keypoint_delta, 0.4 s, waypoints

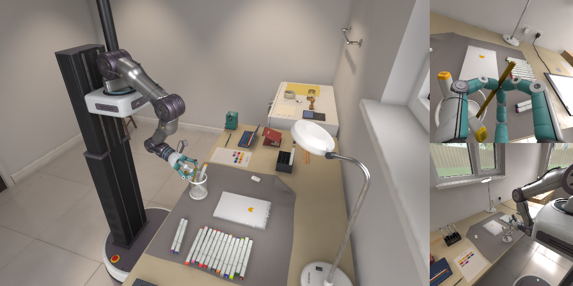R -90 634 801, 79 30 -53, -59 15 -80, 6, tips 0 -12 111, 7 4 111, -8 4 110. Camera 795, -1 52 85, 100 2 0

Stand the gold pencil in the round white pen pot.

R497505501498497495505496504t500504499i497498498m503499498
